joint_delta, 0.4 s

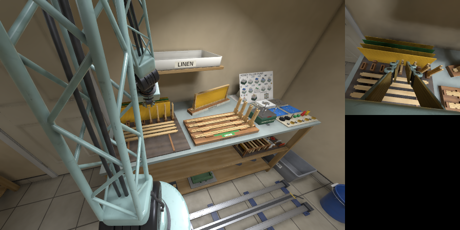R joints 105 4 146 137 13 -149, -69 -569 210, -1 -64 -77, -100 2 0, 24. Torso joints 35. Base. Head -106 37. Camera -44 126 629, -22 -77 -60, -96 27 0

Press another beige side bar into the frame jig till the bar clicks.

R491565499649550353500 B500500500
